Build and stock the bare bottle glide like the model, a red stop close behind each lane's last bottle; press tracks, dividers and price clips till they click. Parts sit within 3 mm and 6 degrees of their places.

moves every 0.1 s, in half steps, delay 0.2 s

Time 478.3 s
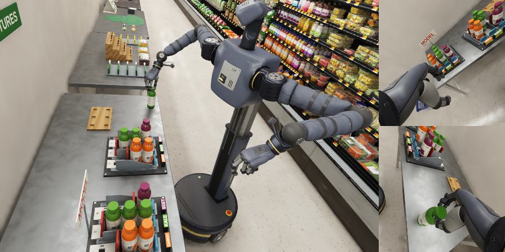C536 R468693605500600500451500413032t515523624i524570626m506569625r490540564l479539558e537601656 L576651396499600500599501515050t515486624i523421625m507421625r490460566l479461560e674597427

Rr500500497
Ri497484496r500500497l500500498
Rr500500497l500500498
hold
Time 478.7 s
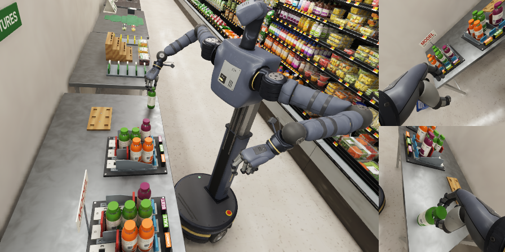C536 R468693605500600500451500413032t515523624i525569625m506569625r491540560l479539555e537601656 L576651396499600500599501515050t515486624i523421625m507421625r490460566l479461560e674597427

Rr500501498l500501498
R500500500
R500482500500502500500
R502460496500506500500r499501499l500501499
R503438479500516500500
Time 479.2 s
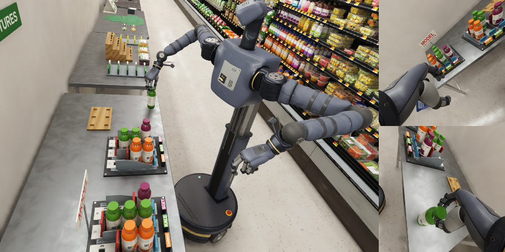C536 R469693606500600500451500413032t515523624i524569626m506569625r491541558l479540552e538601656 L576651396499600500599501515050t515486624i523421625m507421625r490460566l479461560e674597427

R508426462500522500500
R513416442500514500500r500501499l500501499e513452495
R511416431e504464495
R499432419500506500500e476472494
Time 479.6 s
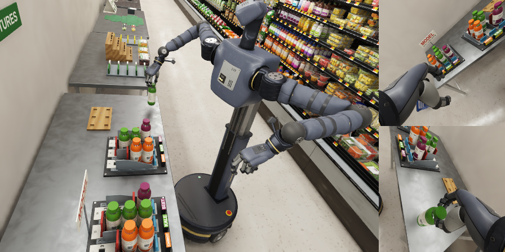C536 R470680600500600500441500419031t515523624i524569626m506569626r490541557l478541552e541591656 L576651397499600500599501515050t515486624i523421625m507421625r490460566l479461560e674598427

R485456410500514500500e447486491
R474492412498520499500e424514488
R466520419498528499500e414544486
R466526419500532500500
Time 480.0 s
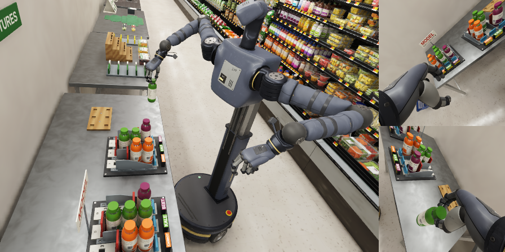C536 R469668583500600501436500423031t515523624i524569626m506569626r490542556l478542551e531589654 L576651396499600500599501515050t515486624i523421625m507421625r490460566l479461560e674597427

R470518414500536500500
R483500407499540502500
R495478399499540502500
R504458399499540502500
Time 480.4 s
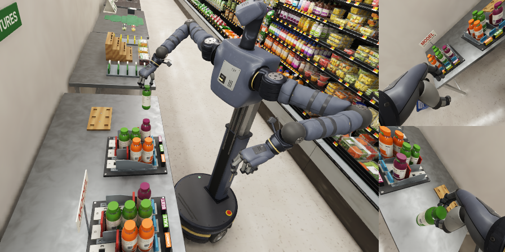C536 R462673565501600500420501440031t515523624i524569626m506569626r490542556l478542551e511600648 L576651396499600500599501515050t515486624i523421625m507421625r490460566l479461560e674597427

R514450401500538500500
R518444405500534500500
R521440409500532500500e400516385
R525436410500532500500e407498371
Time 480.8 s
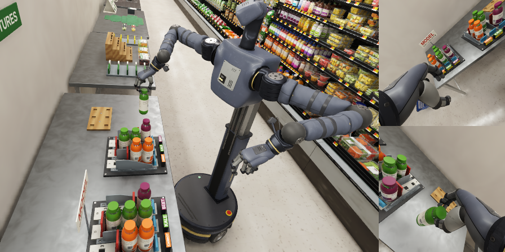C536 R464665543500600500406500465031t515523624i524569626m506569626r490542556l478542551e488607630 L576651396499600500599501515050t515486624i523421625m507421625r490460566l479461560e674597427

R526434413500530500500e420484366
R526434413502530501500e433474356
R529436412500532500500e449460354 Le502502501
R530444408500532500500e466436356
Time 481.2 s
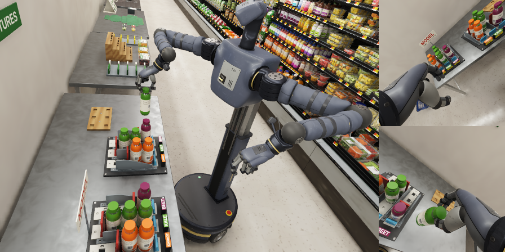C536 R468651524500600499401500487031t515523624i524569626m506569626r490542556l478542551e471605602 L576651396500600500599500515050t515486624i523421625m507421625r490460566l479461560e674598427

R531454406501534498500e484418355 Le499496502
R531468411501538498500e502418363
R529486416500538500500e514434375
R524514427499538502500e522456387
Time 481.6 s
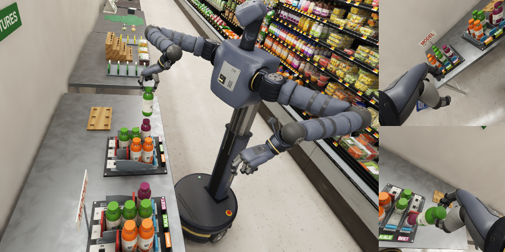C536 R475640505500600500401500512031t515523624i524569626m506569626r490542556l478542551e467590572 L576651396499600500599501515050t515486624i523421625m507421625r490460566l479461560e674597427

R520538437500538500500e525472400
R516564450500536500500e528484409
R513586462498536499500e527496420
R509594475498532499500e523512434
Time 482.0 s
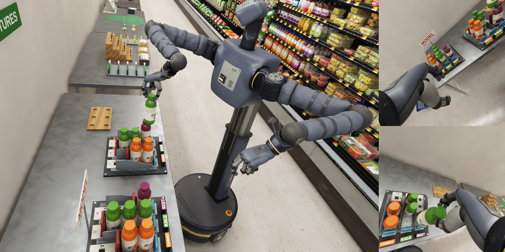C536 R480646490500600500408500539031t515523624i524569626m506569626r490542556l478542551e472583549 L576651396499600500599501515050t515486624i523421625m507421625r490460566l479461560e674597427

R504594486500526500500e513536451
R502576495500518500500e506544468
R501552498497510501500
R500528500497506501500
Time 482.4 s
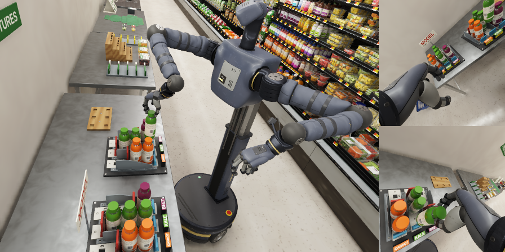C536 R481666485500600501419500559031t515523624i524569626m506569626r490542556l478542551e476589538 L576651396499600500599501515050t515486624i523421625m507421625r490460566l479461560e674598427

R501510503
R502500501
R502498501
hold
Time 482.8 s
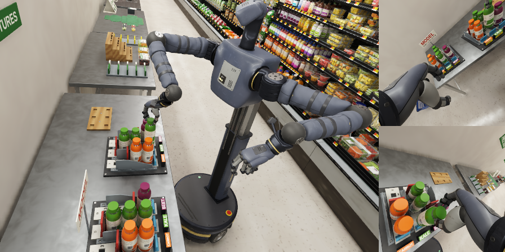C536 R481672485500600500421500562031t515523624i524569626m506569626r490542556l478542551e476592537 L576651396499600500599501515050t515486624i523421625m507421625r490460566l479461560e674598427

hold
R491510500504500500500
R485524500507502499500
R486540498
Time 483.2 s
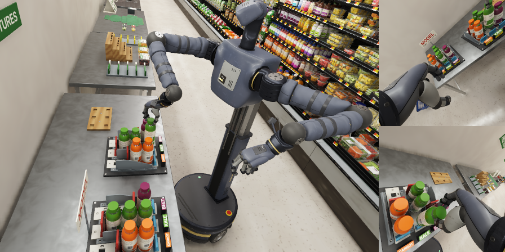C536 R481673485500600501421499562031t515523624i524569626m506569626r490542556l478542551e476593536 L576651396499600500599501515050t515486624i523421625m507421625r490460566l479461560e674598427

R490550498
R496550500
R496538500
R497524501
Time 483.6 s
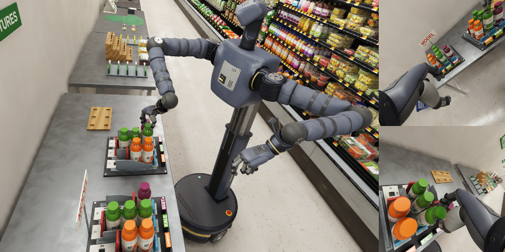C536 R478683484501600503422499562031t515523624i524569626m506569626r490542556l478542551e476599534 L576651396499600500599501515050t515486624i523421625m507421625r490460566l479461560e674598427

R498514499e502506495
R500506500e502500495
Re501498498
hold
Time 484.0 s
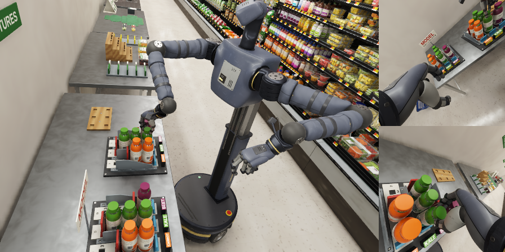C536 R478687484500600503422499562031t515523624i524569626m506569626r490542556l478542551e476602534 L576651396499600500599501515050t515486624i523421625m507421625r490460566l479461560e674597427

hold
R501496503
R503496503
R502496501500498500500
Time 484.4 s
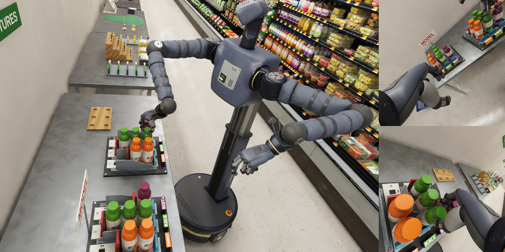C536 R478687484500600503422499562031t515523624i524569626m506569626r490542556l478542551e476602534 L576651396499600500599501515050t515486624i523421625m507421625r490460566l479461560e674596427

R502498501
hold
hold
hold
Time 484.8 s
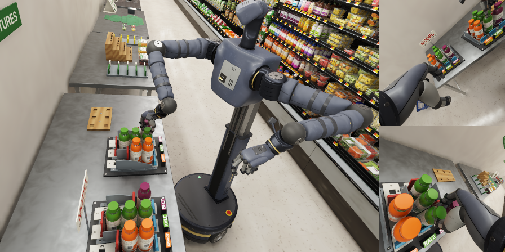C536 R478687484500600503421499562031t515523624i524569626m506569626r490542556l478542551e476601534 L576651396499600500599501515050t515486624i523421625m507421625r490460566l479461560e674596427

R500500500t501516496i499491498m500492497
R500502500t499500500i500499500m500499500
Rt500499500i500502500m500502500
Rt500498500i500503500m500503500
